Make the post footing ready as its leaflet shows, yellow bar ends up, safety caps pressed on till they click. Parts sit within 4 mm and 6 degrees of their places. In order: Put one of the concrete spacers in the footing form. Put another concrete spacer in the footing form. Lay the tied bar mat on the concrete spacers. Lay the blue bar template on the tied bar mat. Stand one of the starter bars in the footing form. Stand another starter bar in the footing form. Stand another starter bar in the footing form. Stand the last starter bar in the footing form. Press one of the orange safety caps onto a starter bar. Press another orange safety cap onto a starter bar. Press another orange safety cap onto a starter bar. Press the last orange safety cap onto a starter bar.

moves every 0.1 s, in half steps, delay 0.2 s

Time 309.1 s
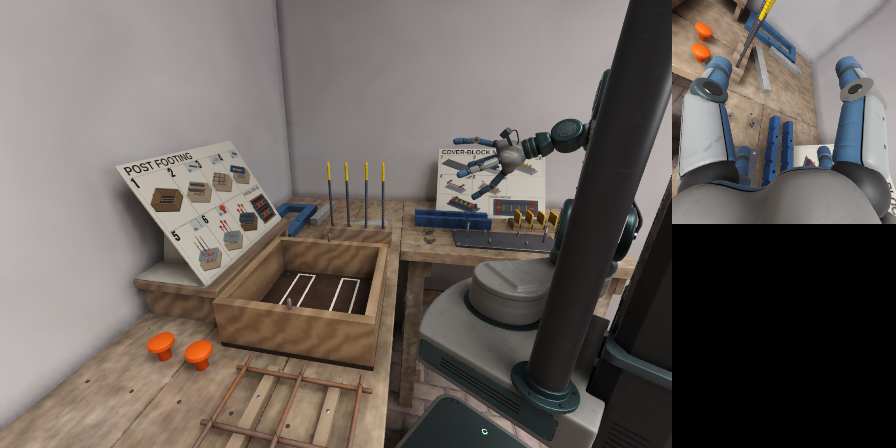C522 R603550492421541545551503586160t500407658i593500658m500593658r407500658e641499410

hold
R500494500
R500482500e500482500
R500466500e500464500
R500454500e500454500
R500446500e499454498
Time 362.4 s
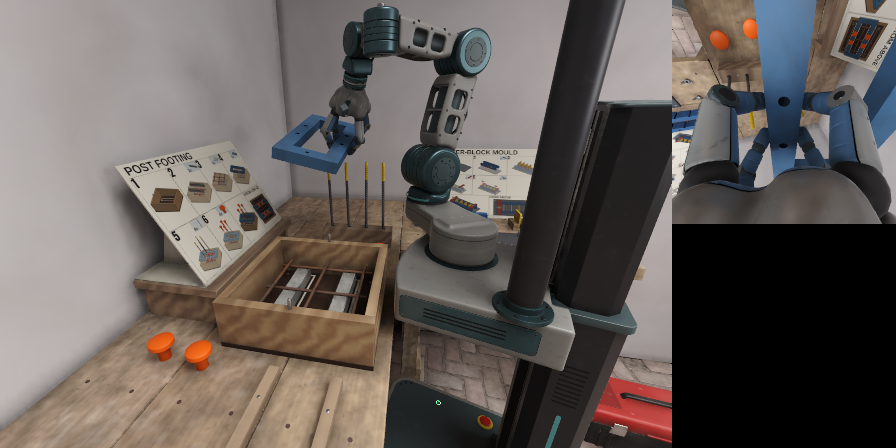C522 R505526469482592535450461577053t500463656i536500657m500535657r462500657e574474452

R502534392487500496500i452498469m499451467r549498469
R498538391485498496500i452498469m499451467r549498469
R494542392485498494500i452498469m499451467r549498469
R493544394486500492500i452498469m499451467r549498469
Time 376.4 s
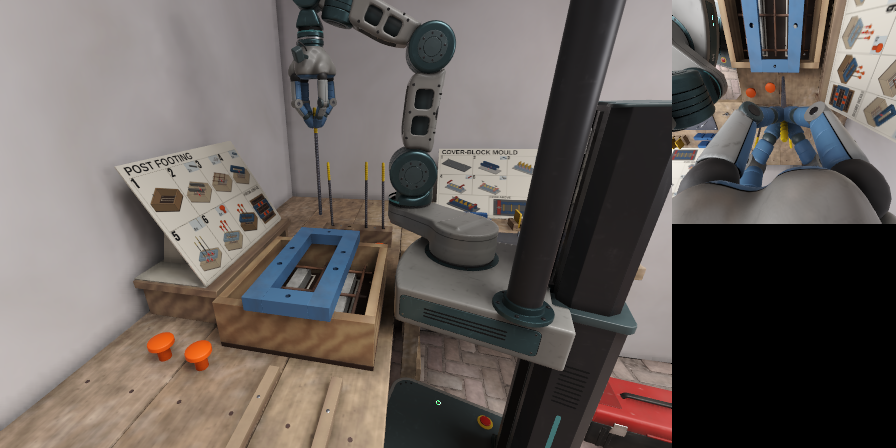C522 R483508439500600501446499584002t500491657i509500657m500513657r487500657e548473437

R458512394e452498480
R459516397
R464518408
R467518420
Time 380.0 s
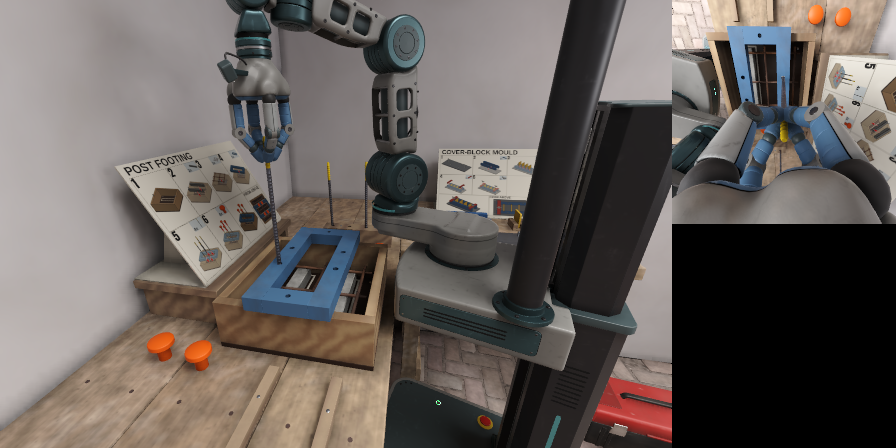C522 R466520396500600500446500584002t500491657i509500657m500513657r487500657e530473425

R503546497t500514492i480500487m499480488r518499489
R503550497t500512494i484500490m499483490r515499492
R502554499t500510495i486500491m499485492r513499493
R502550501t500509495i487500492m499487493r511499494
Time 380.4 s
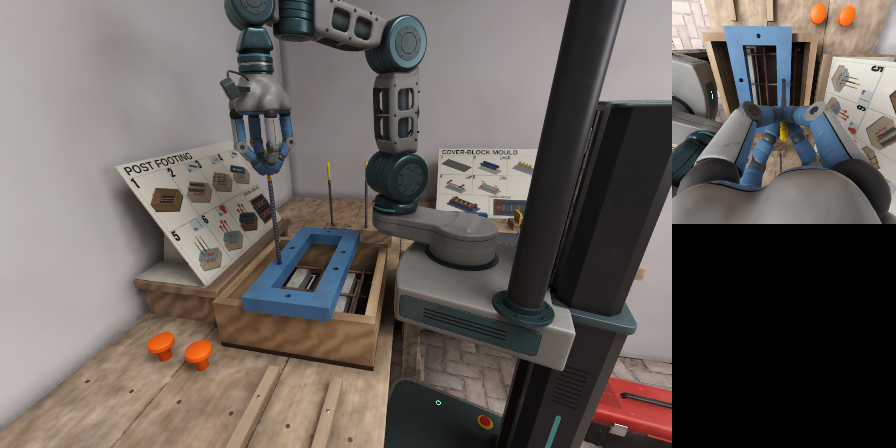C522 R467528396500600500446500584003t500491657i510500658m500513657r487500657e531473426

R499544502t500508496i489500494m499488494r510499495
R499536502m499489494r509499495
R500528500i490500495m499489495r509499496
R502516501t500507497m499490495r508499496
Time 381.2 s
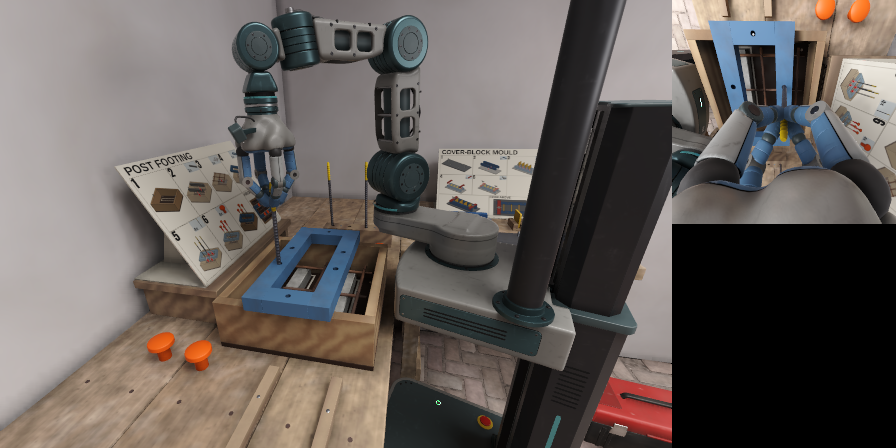C522 R467541396500600500446500584005t500490658i511500658m500514657r486500658e532473427

R500502500t500505497i493500496m499493496r506499497
Rt500502499i498500499m500498499r502500499
Rt500499500i501500500m500501500r499500500
Rt500497500i503500500m500503500r497500500
Rt500495500i505500500m500505500r495500500
Rt500489500i510500500m500511500r489500500
Rt500491500i508500500m500507500r493500500
Ri506500499m500502500r498500500
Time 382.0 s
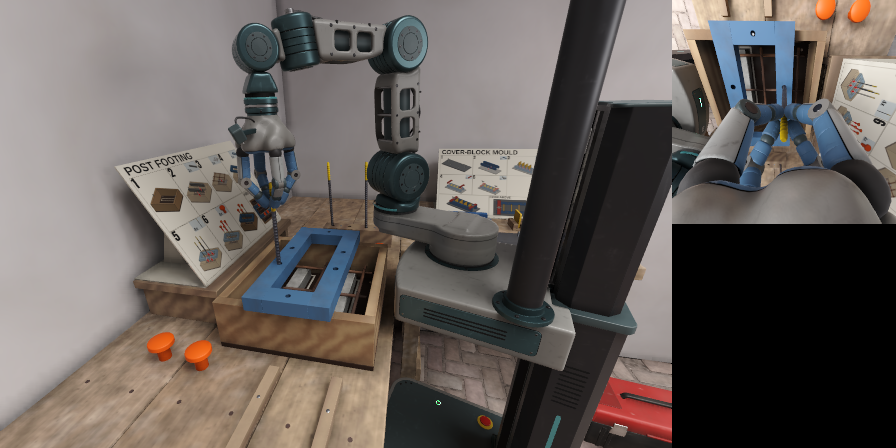C522 R467542396500600500446500584017t500484658i516500658m500520657r480500658e532473427

hold
hold
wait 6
R500476500t500495499i505500500m500505500r495500500
R500452500
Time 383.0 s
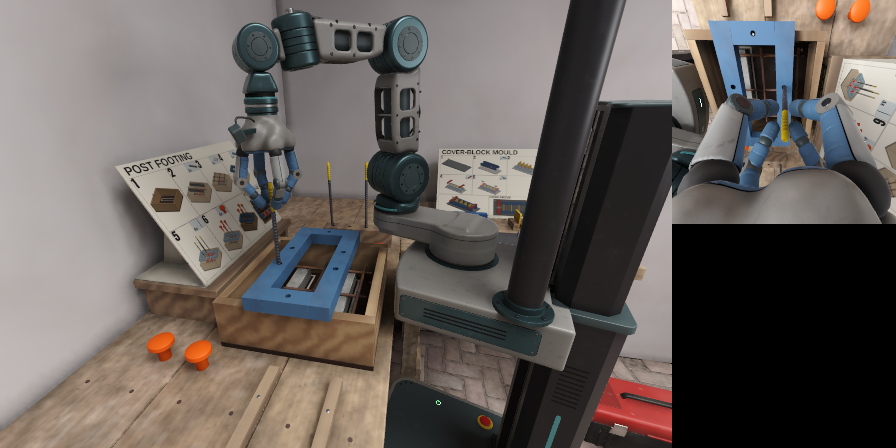C522 R467542396500600500446500584025t500478658i522500657m500522657r478500658e532473427

R500438500
R501434502
R511428512
R523424527
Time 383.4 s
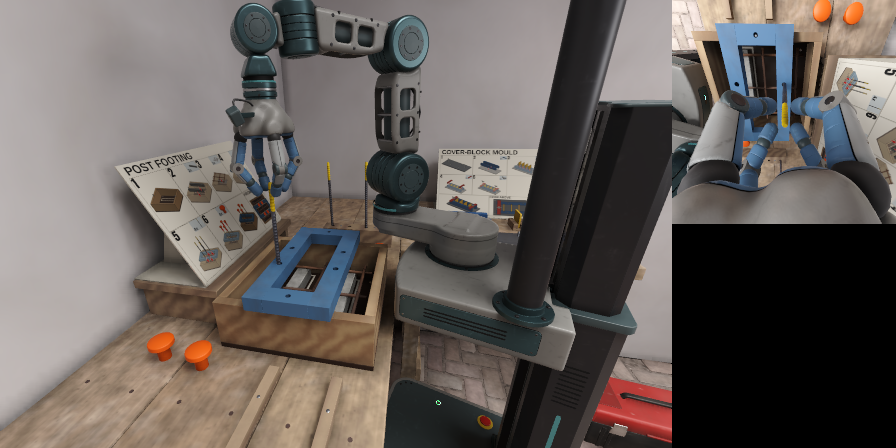C522 R467532396500600500446500584034t500473657i527500657m500526657r473500658e532473426

R536432556
R541448581
R541466597501502502500e551502542
R539480605
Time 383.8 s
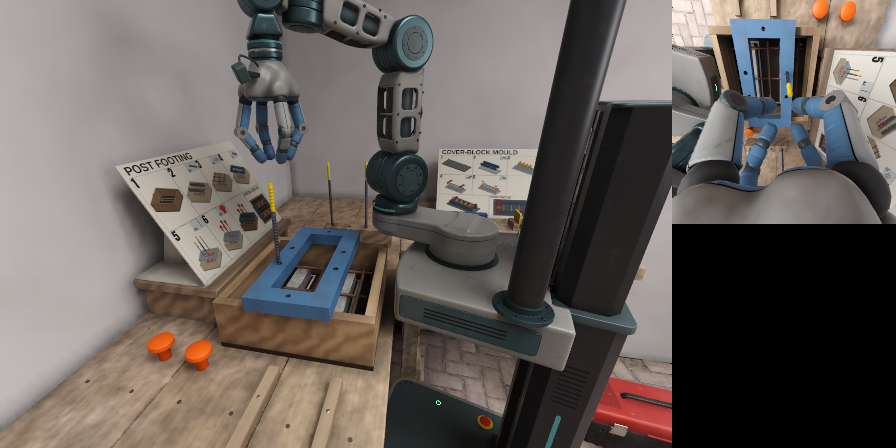C522 R474516406499600500446500584035t500473657i527500657m500527657r473500658e538473430

R535492610
R529502608
R525512609
R524516611502500501500
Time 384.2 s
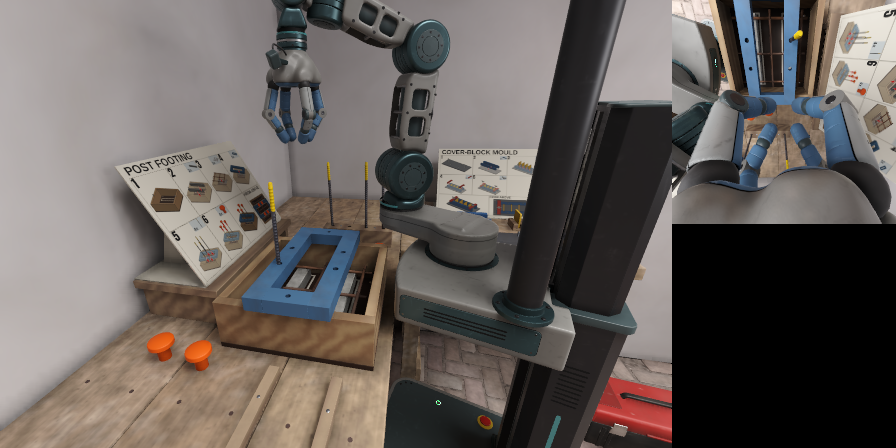C522 R480514426498600500446499584035t500473657i527500657m500527657r473500658e549474437

R522520610
R521524610
R517528609502500499500
R515530608
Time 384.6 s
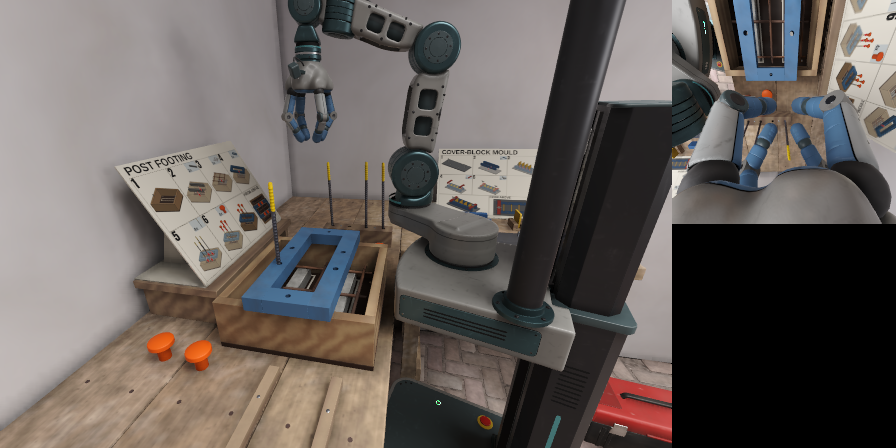C522 R486518451498600500446498584035t500473657i527500657m500527657r473500658e555473440

R515532608501500498500
R513534608
R511538607501500498500
R508538602e483506560
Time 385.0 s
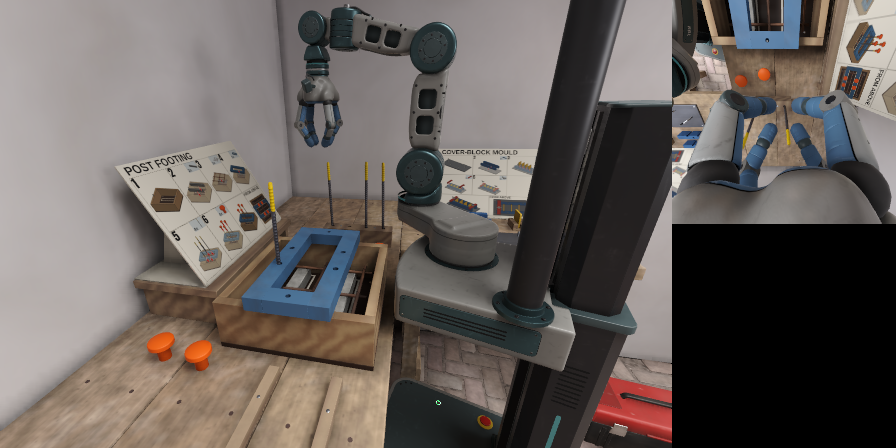C522 R489525474499600500446499584035t500473657i527500657m500527657r473500658e554473445

R507536593500500500500e490518587
R510532582e497528584
R506532560e499528560
R501526540e501522540
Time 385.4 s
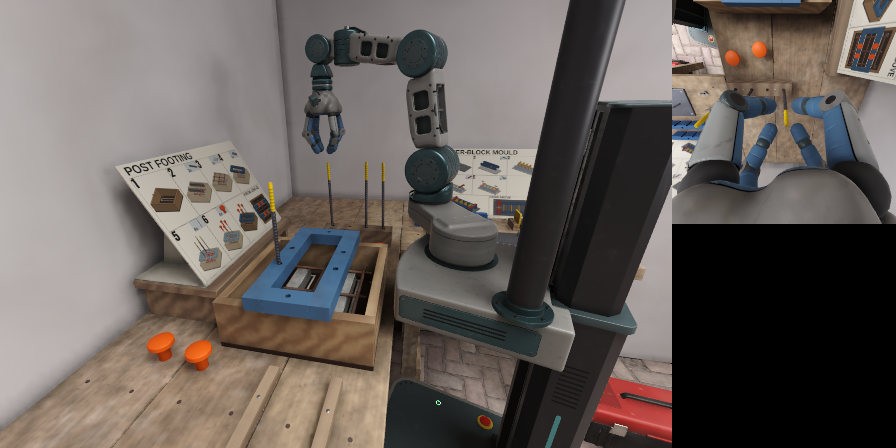C522 R491531492500600500446500584035t500473657i527500657m500527657r473500658e551477459

R500514523500500500500
hold
hold
hold
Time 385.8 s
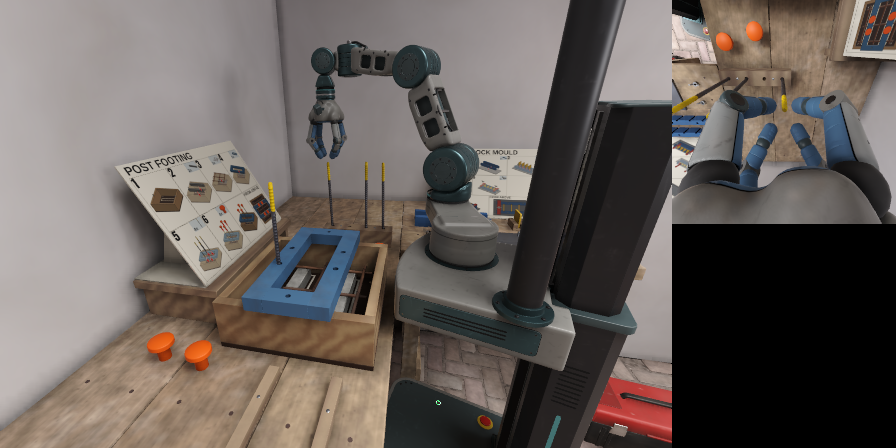C522 R491536500500600500446500584035t500473657i527500657m500527657r473500658e551480465

hold
R501520502t500504500i496500500m500495500r505500500
R501544502
R505556504t500504500i496500500m500495500r505500500
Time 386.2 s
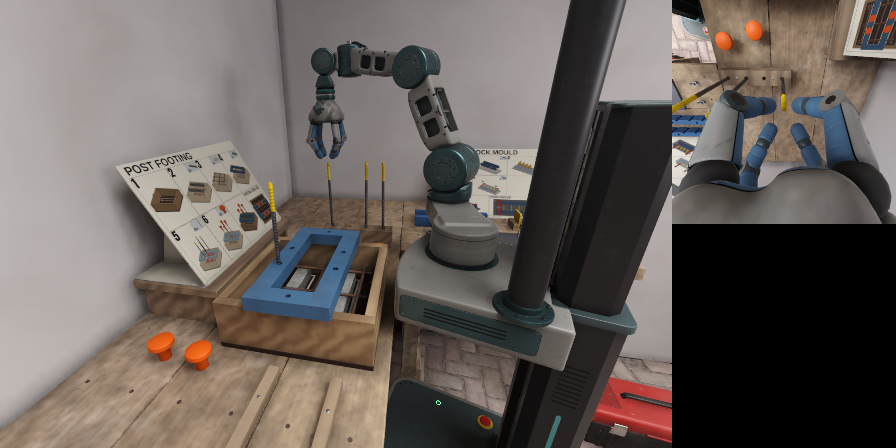C522 R491536500500600500446500584034t500473657i527500657m500527657r473500658e551481466

R505556504t500504500i496500500m500495500r506500500
R504548501t500504500i496500500m500495500r505500500
R505538504t500504500i496500500m500495500r506500500
R505520504t500504500i496500500m500495500r506500500
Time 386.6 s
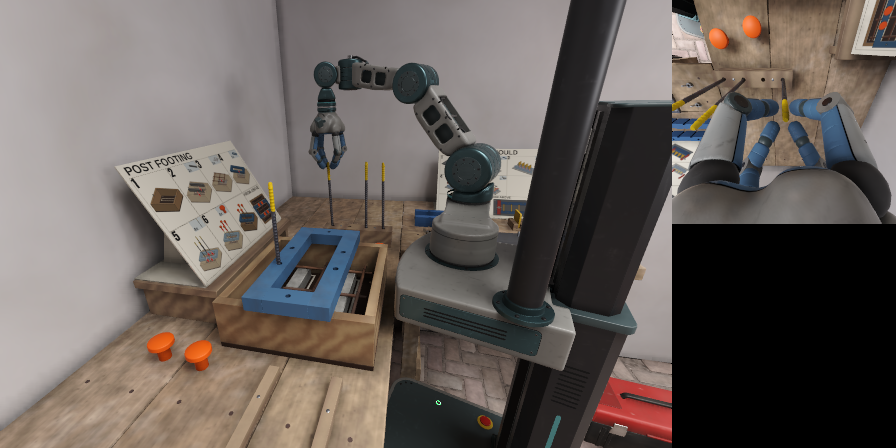C522 R492548500501600500446500584021t500479657i521500657m500520658r481500658e552492470

Rt500504500i496500500m500495500r506500500
Rt500504500i496500500m500495500r506500500
Rt500504500i495500500m500495500r506500500
Rt500504500i495500500m500495500r506500500
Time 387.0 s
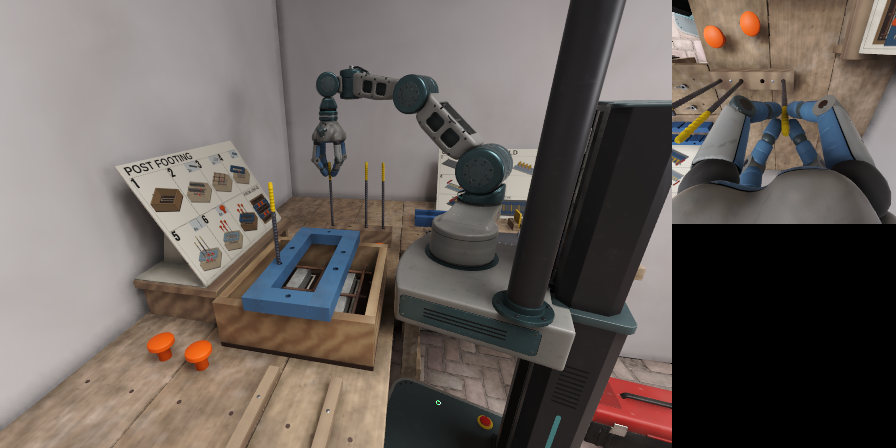C522 R493551501500600500446500584012t500483657i518500657m500515658r486500658e553495470

Rt500505500i500500501m500494499r504500499
Rt500501500i498500499m500497499
Rt500513492i478500487m500479486r522500485
Rt500524483i462500472m500463471r538500470
hold
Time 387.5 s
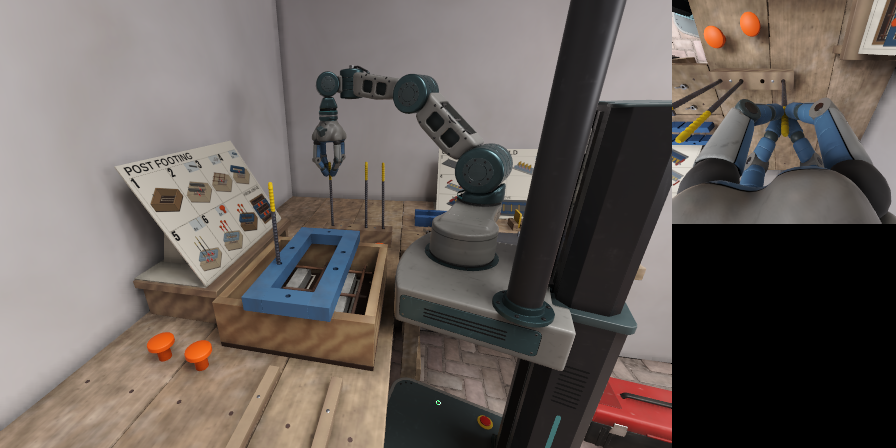C522 R493551501500600500446500584004t500487658i515500658m500511658r490500658e553495470

Rm500466473
Ri463500472m500465472r536500471
Rt500523484i462500471m500464471r537500470
Rt500524483i462500469m500463469r538500468
Rt500525483i461500468
R500486500t500526482i460500467m500462467r539500466
R500464500i459500466m500461466r540500465
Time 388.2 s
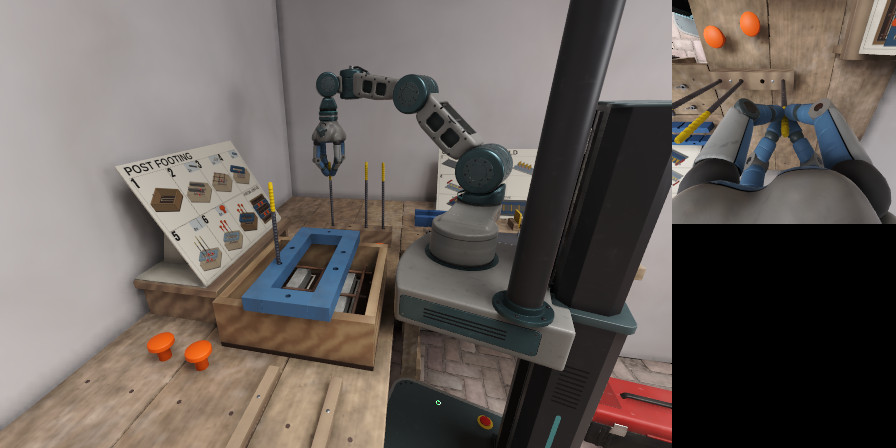C522 R493551501500600500446500584002t500488656i514500657m500509657r492500657e553495470

R500444500t500526481i459500465m500460465r541500464
R500432500t500528479i457500462m500458462r543500461
R499438498t500530476i454500457m500457458r545500456
R496454493
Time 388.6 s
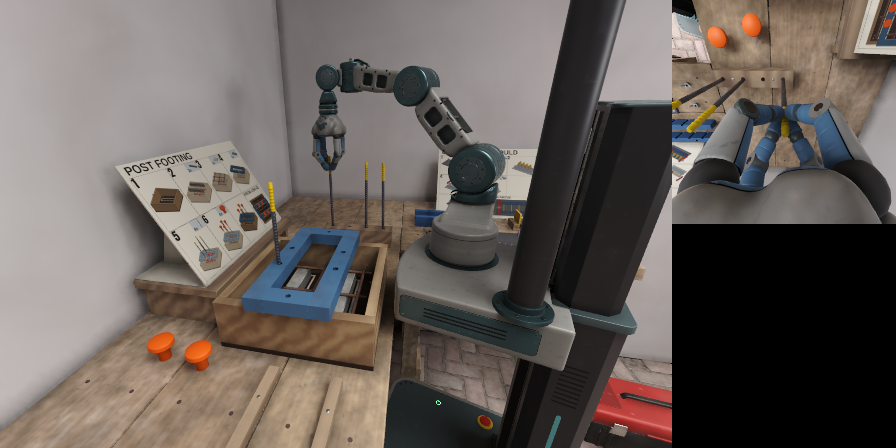C522 R493543501500600500446500584002t500488656i514500657m500509657r492500657e553485468

R496466493t500530477
R496470493
R495470495e474476451
R495468488e463478427
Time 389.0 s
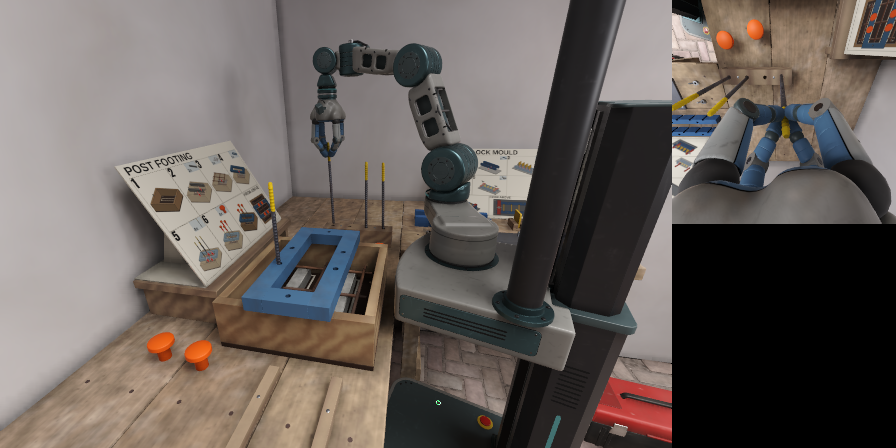C522 R492534500500600500446500584001t500488656i513500657m500509657r492500657e550477461

R493462467e463484419
R490452447e480492440
R490446441
R491450431
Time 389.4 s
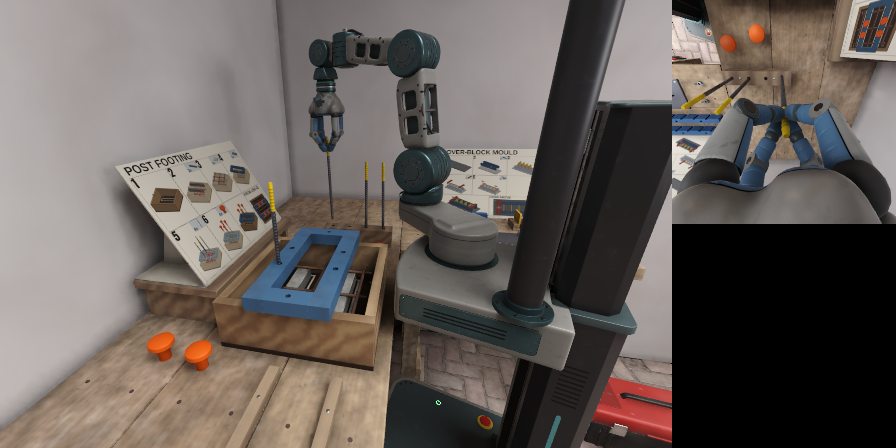C522 R491528495500600500446500584002t500489655i513500657m500509657r492500657e544473447

R489452409
R491456393
R496462391e523502463
R500470392e526504468
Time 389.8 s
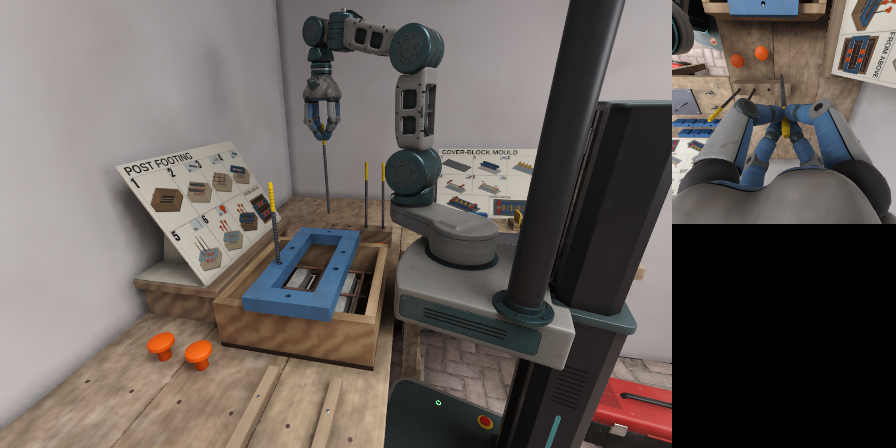C522 R489518478500600501446499584002t500489655i513500657m500509657r492500657e547473438

R503474388
R506480385t500529479m501456458
R508484384
R512490387
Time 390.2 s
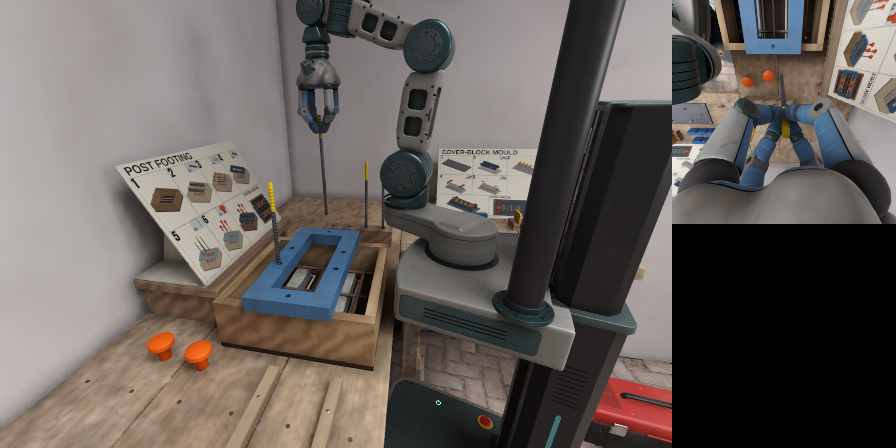C522 R489512455500600501446499584002t500489655i513500657m500509657r492500657e552474431

R514494385
R515498384
R517502384
R520506387
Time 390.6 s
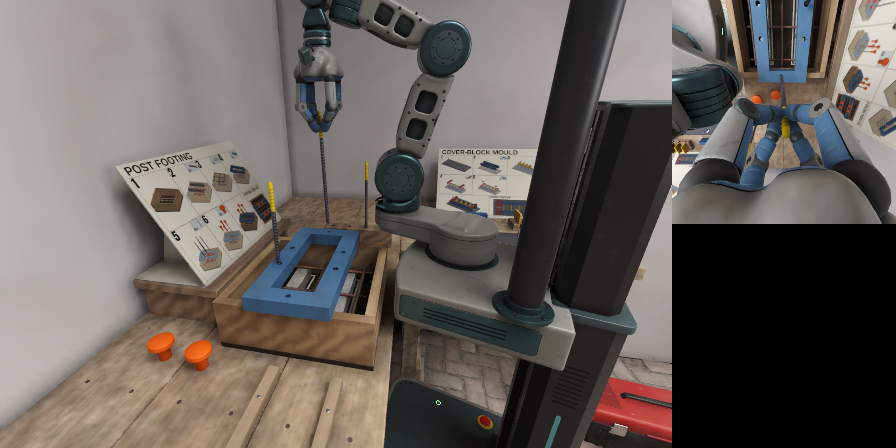C522 R492510431500600501446499584002t500488656i513500657m500509657r492500657e557477426

R521510390
R520514400e498512501
R518516414
R517516434
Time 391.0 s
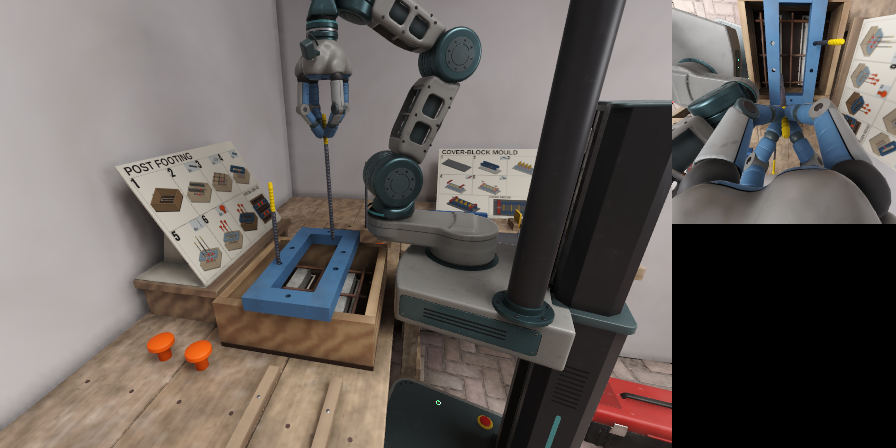C522 R496512408500600501446499584002t500488656i513500657m500509657r492500657e558480425

R512514449i454500456m501456458
R506508471
R503502490
hold
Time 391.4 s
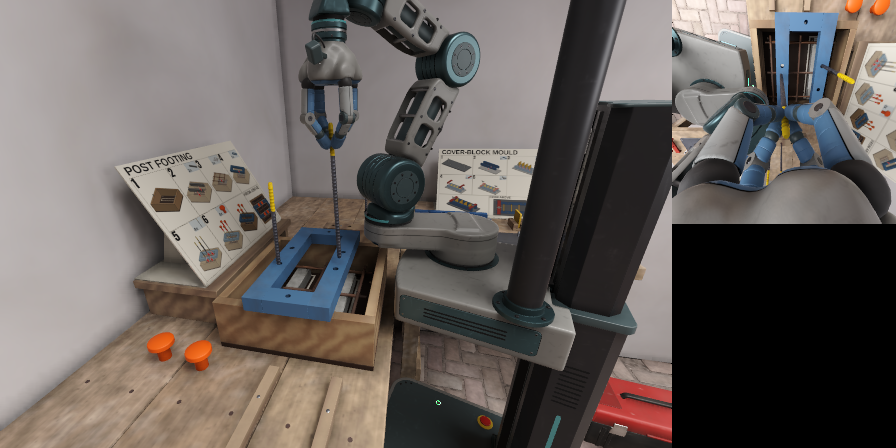C522 R499515395500600501446500584002t500488656i513500657m500509657r492500657e557481424

hold
hold
R499500498
R495500495
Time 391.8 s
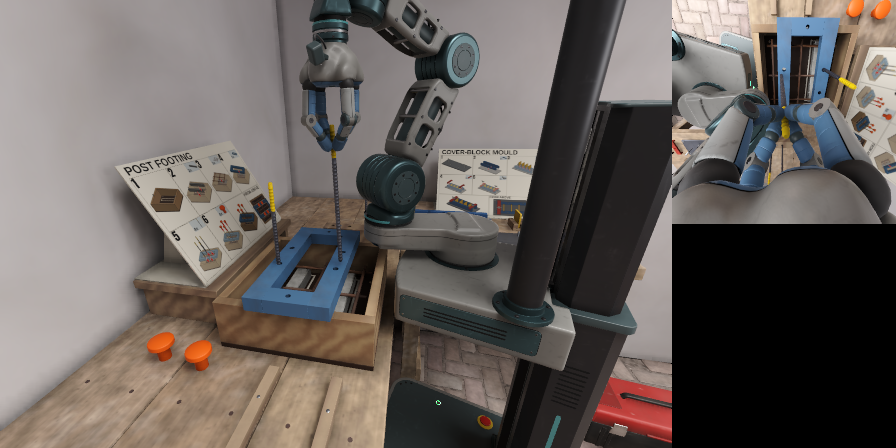C522 R499515395500600500446500584002t500488656i513500657m500509657r492500657e557481425

R492498491
R490498491
R492500491
R494502492
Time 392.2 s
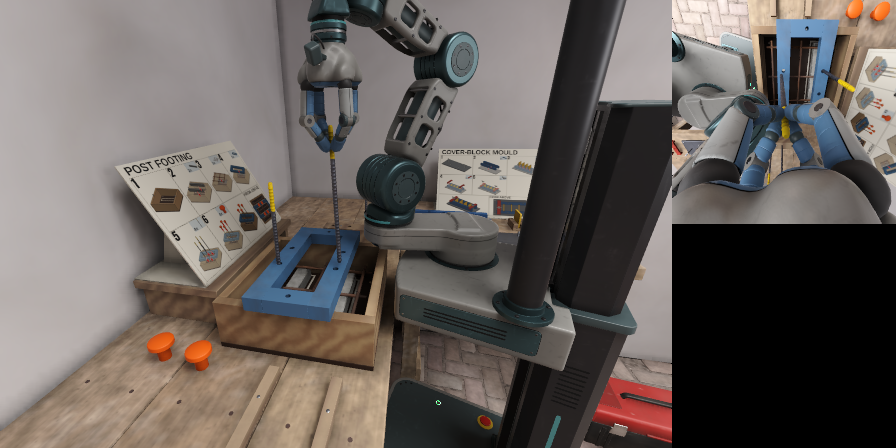C522 R498515394500600500446500584002t500488656i513500657m500509657r492500657e555481424

R494502492m501456458
R495504495i454500455m501456458
R497504497m501456458
R500506500m501456458
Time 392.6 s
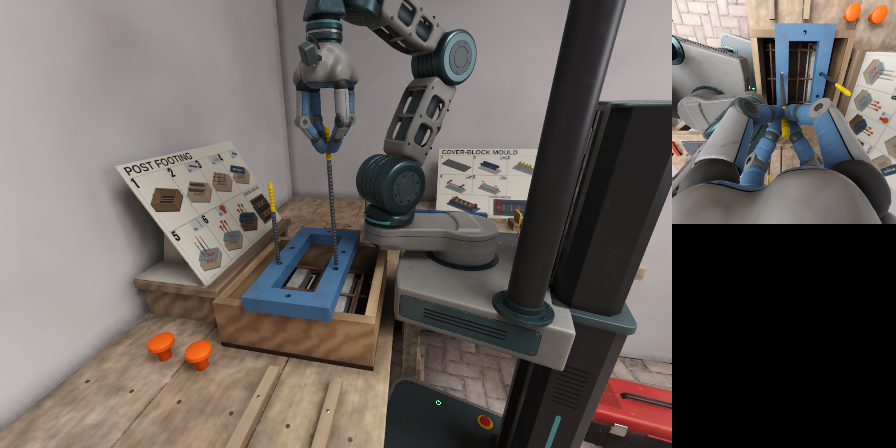C522 R496516392500600500446500584002t500488656i513500657m500509657r492500657e554480423

R500508500m501456458
R500510500m501456458
R500510500m501456458
R502510501t501528480m501456458
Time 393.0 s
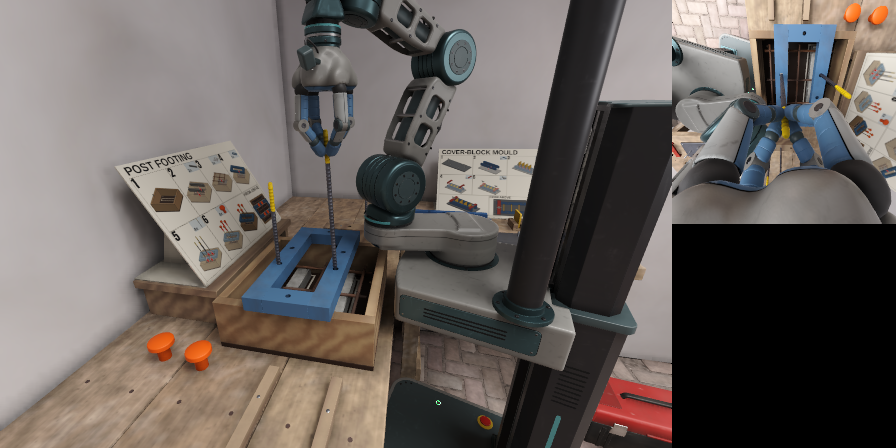C522 R496518392500600500446500584002t500488656i513500657m500509657r492500657e555480423

R500510500t501528480m501456458
Rt501528480m501456458
Rt501528480m501456458
Rt501528480m502456458
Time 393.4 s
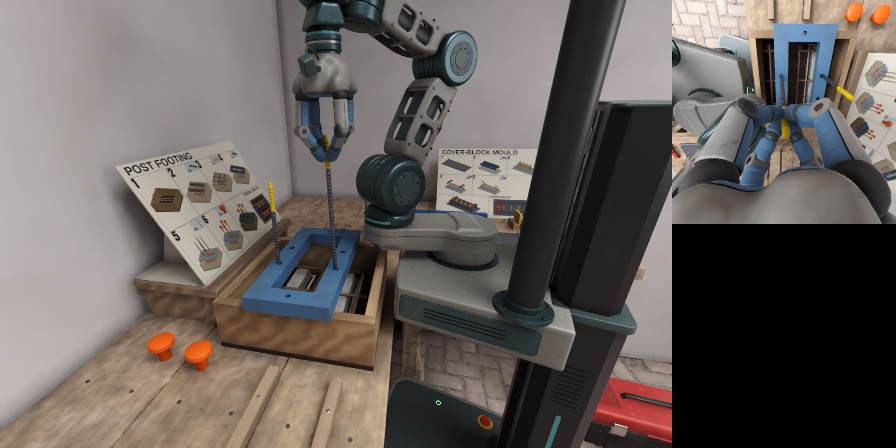C522 R496520392500600500446500584002t500488656i513500657m500509657r492500657e555481423

Rt501528480m502456458
Rt501528480i454499456m502456459r545499457
R504510499t501523485i459499465m502462468r540499466
R507526496t501518490i465499473m502468476r533499475
R510540493t501513493i472499480m502475483r526499482
R511548491t501508496i478499486m502482489r519499488
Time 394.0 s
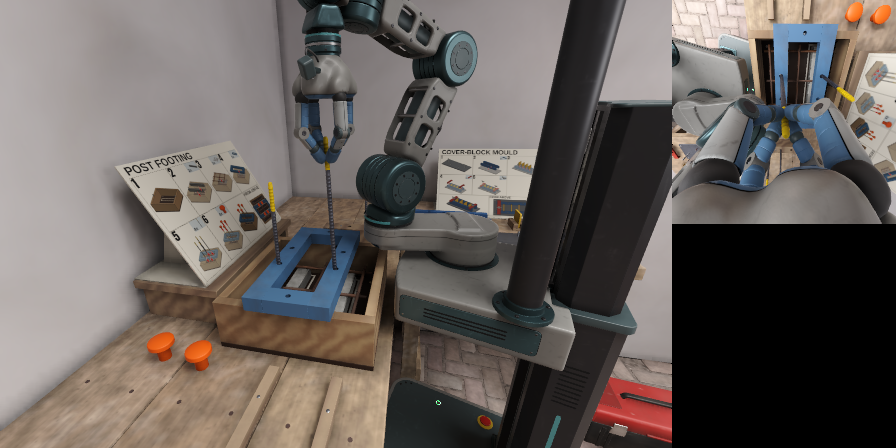C522 R497522391500600500446500584002t500488656i513500657m500510657r491500657e556481424

R508552494t501506497i482499489m500485491r516499490
R505552497t501505498i484499491m500487493r514499492
R502548501t501504498i485499492m500489494r512499494
R500544500i487499493m500490495r511499495e502504513
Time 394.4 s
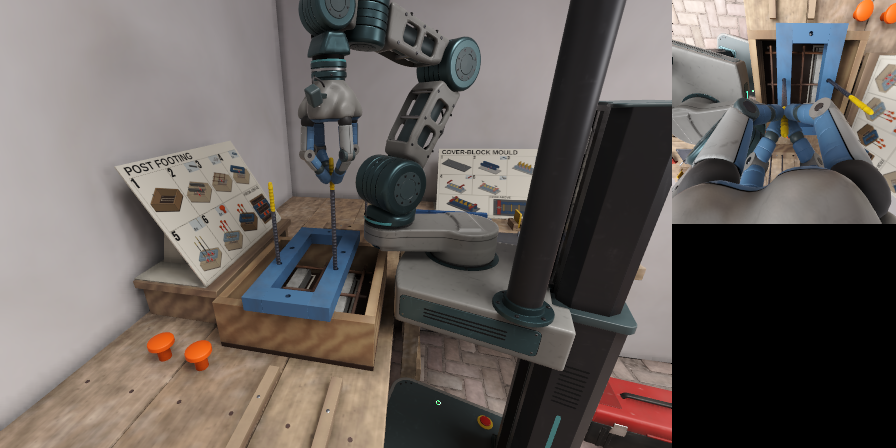C522 R498532390500600500446500584004t500487657i514500657m500510657r491500657e559484426

R500534500i488499494m500491495r510499495e499502512
R499524502t500504499i489499494r511500494e500502508
R499514502i489499494m500492496r510500495
Ri489499495r509500495
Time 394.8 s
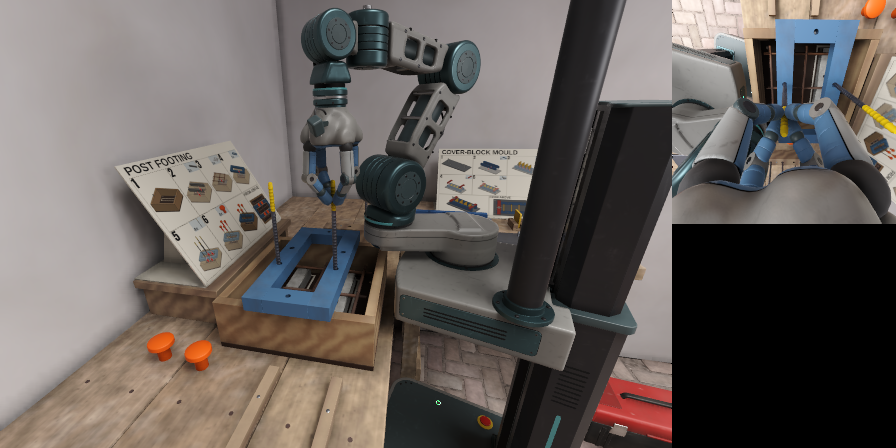C522 R498541390500600500446500584005t500486657i514500657m500510657r491500658e559484428

Ri489499494
R500502500i489499495
Rt500503498i489499495m500493496
Ri490499495
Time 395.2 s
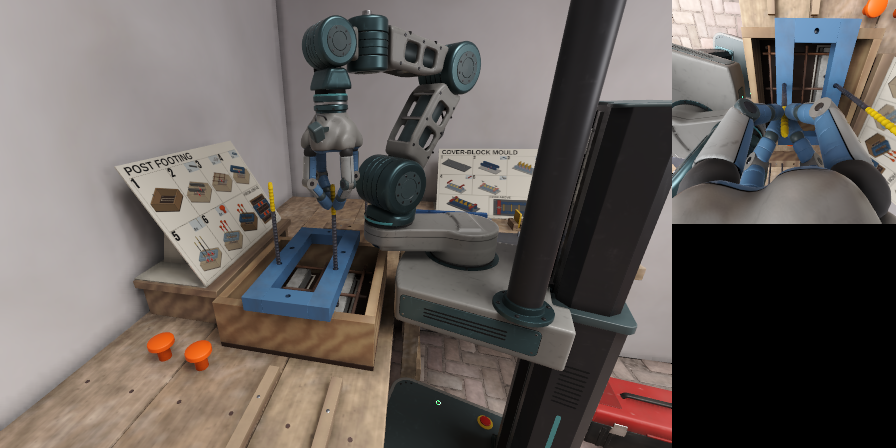C522 R498542390500600500446500584005t500486658i515500657m500510657r491500658e560484427

R500500500i490499494
Ri490499495
Ri490499495
hold
hold
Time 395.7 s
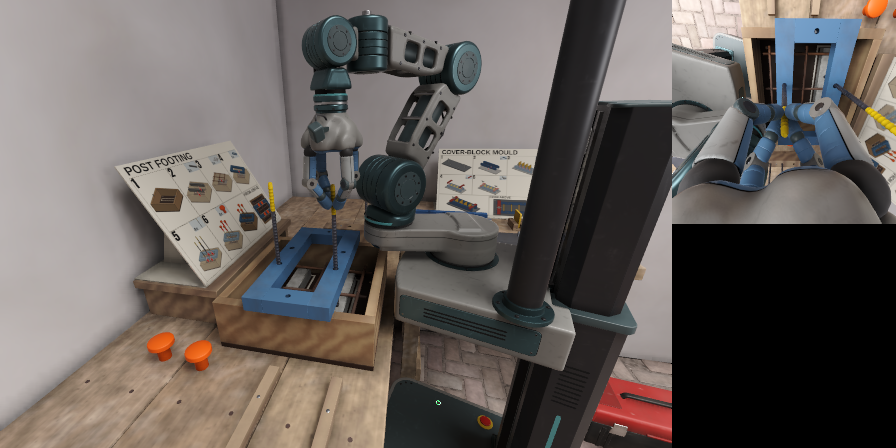C522 R498542390500600500446500584006t500486657i515500657m500511657r490500658e560484427

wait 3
Rt500503499i491500496m500494497r507500496
Rt500501499i496500498m500498498r503500498
Rt500499500i501500500m500502500r498500500
Rt500497500i503500500m500504500r496500500
Rt500495500i505500500m500506500r494500500
Rt500491500i508500500m500510500r488500500
Rt500495500i505500500r490500500
Ri502500500
hold
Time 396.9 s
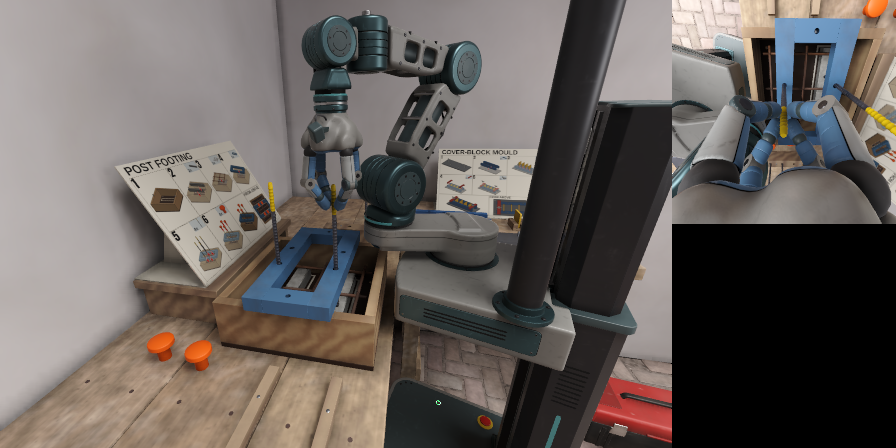C522 R498542390500600500446500584021t500479657i521500657m500519657r481500658e560484427

Rm500501500r500500499
Rm500499500
Rm500499500r501500500
hold
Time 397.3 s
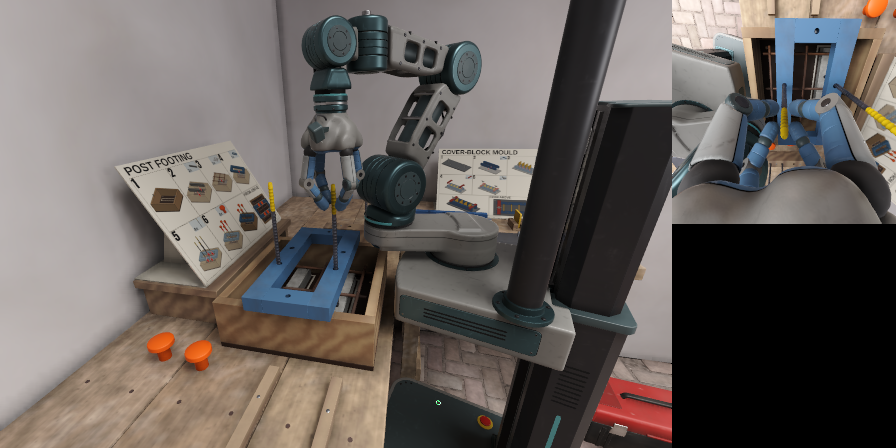C522 R498542390500600500446500584025t500478657i522500657m500523657r478500657e560484427

hold
R500482500t500495500i505500500m500505500r495500500e472490538
R500462500e463484550
R499448504e467480536
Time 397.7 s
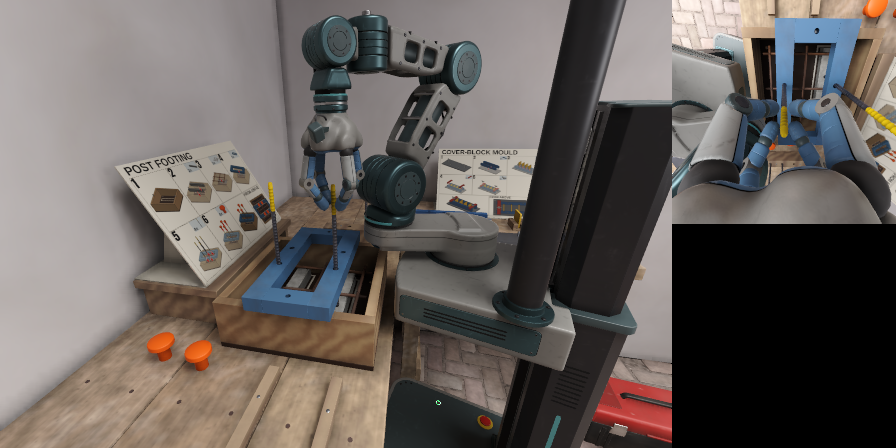C522 R498540390500600500446500584026t500477657i523500657m500523657r477500658e558484430

R500438500e479482515
R499434510e489488503
R496432530e499492498
R494442559
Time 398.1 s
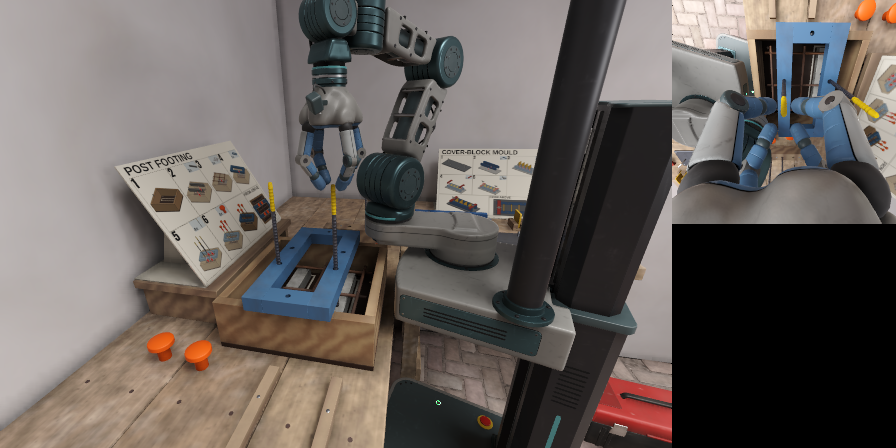C522 R498526392500600500446500584034t500473657i527500657m500527657r473500658e553480435

R495454584
R498468601
R501478606502500501500
R506486610
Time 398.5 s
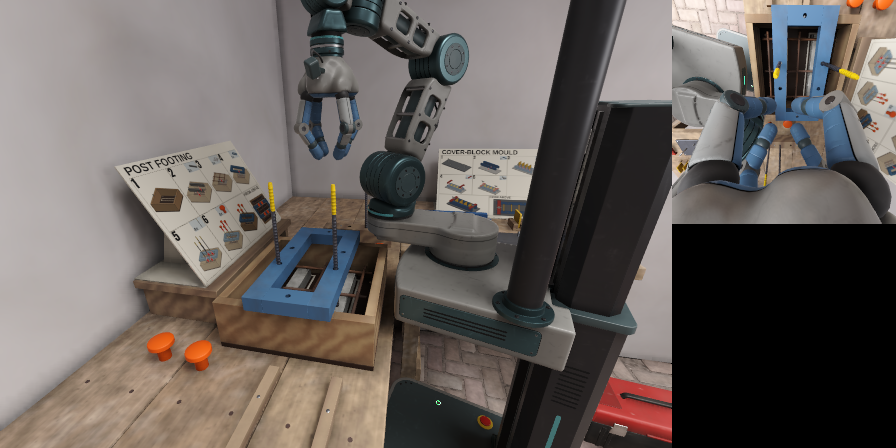C522 R497518406500600499446501584034t500473657i527500657m500527657r473500658e558479436

R510492609
R516496611
R519500609
R521502608
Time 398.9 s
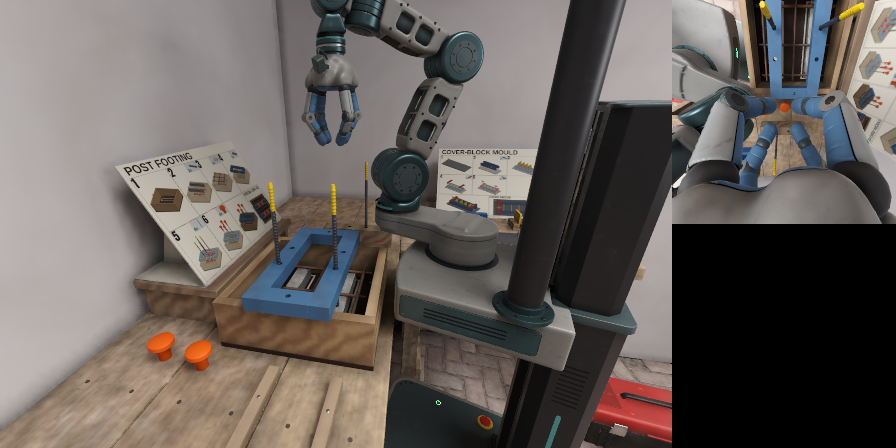C522 R499516429500600499446500584034t500473657i527500657m500527657r473500658e565479436

R525506607e525492501
R527510608
R532512607
R532514605
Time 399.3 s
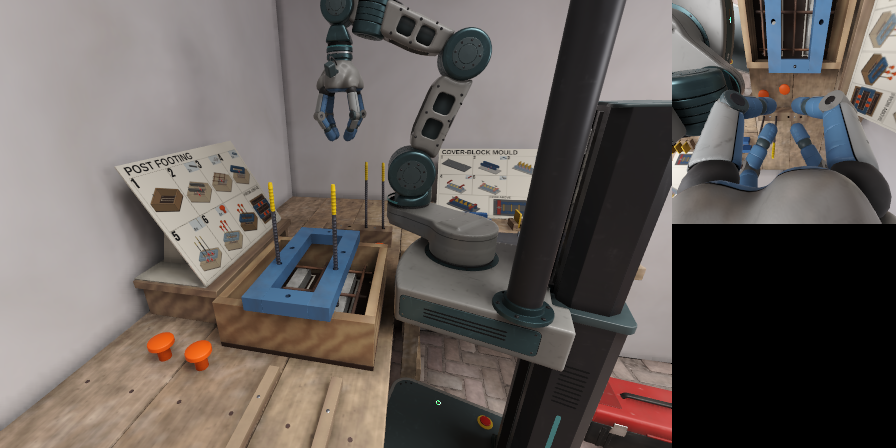C522 R504516451500600499446500584034t500473657i527500657m500527657r473500658e570477436

R535518604
R537522602
R540526601
R539534595
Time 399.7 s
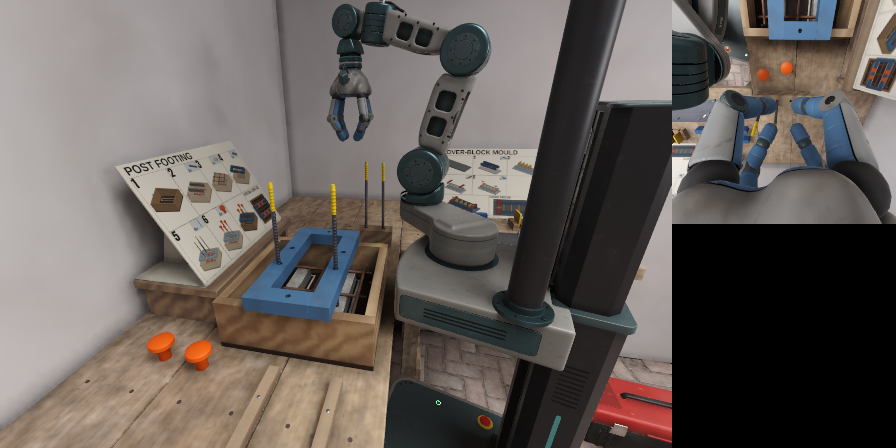C522 R511520472500600499446500584034t500473657i527500657m500527657r473500658e570475437

R539540590
R535544574
R529546558
R521544537
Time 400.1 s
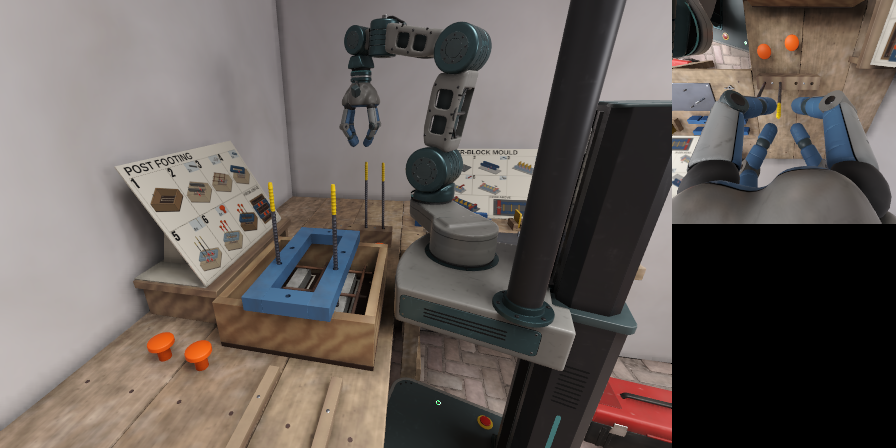C522 R520529492500600500446500584034t500473657i527500657m500527657r473500658e569474440

R512538522
R505526510
hold
hold
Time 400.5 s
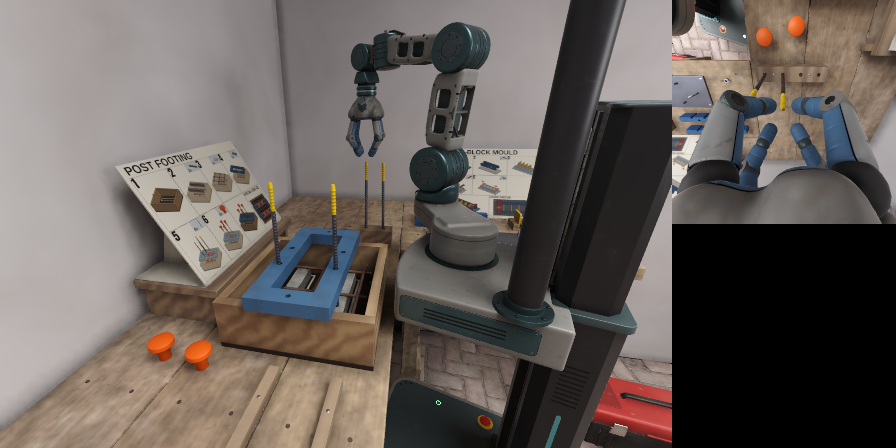C522 R522536496500600500446500584034t500473657i527500657m500527657r473500658e569473442

hold
hold
hold
R499522498t500503500i496500500m500496500r504500500
R499544496t500504500i495500500m500495500r505500500
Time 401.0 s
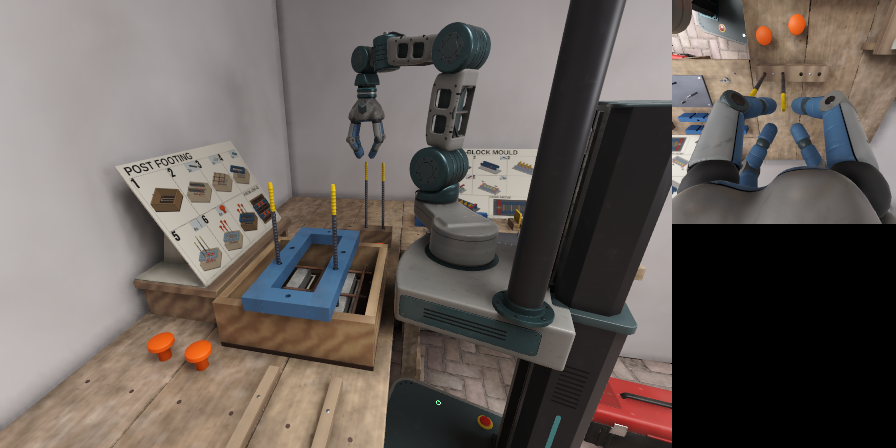C522 R522536496500600500446500584034t500473657i527500657m500527657r473500658e570473442

R501556496t500504500i495500500m500495500r505500500
R502554494t500504500i495500500m500495500r505500500
R502546494t500504500i495500500m500495500r505500500
R501536496t500504500i495500500m500495500r505500500
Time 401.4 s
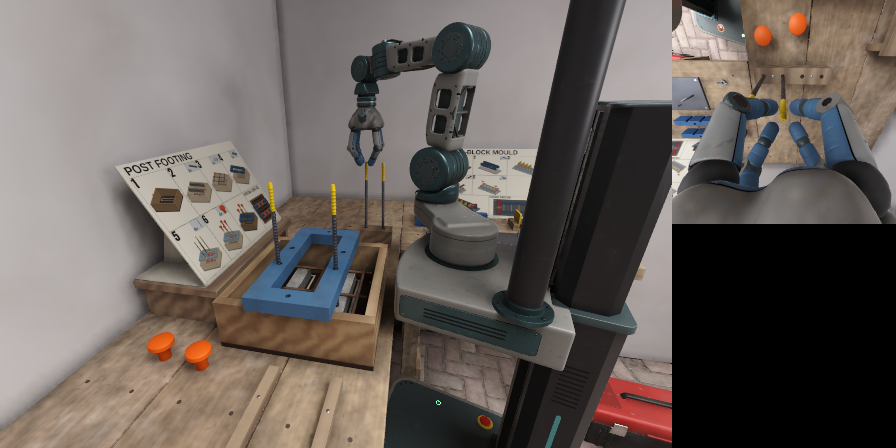C522 R522545496500600500446500584026t500477657i522500657m500522657r478500658e570473442

R501520498t500504500i495500500m500495500r505500500
Rt500504500i495500500m500495500r505500500
Rt500504500i495500500m500495500r505500500
Rt500504500i495500500m500495500r506500500
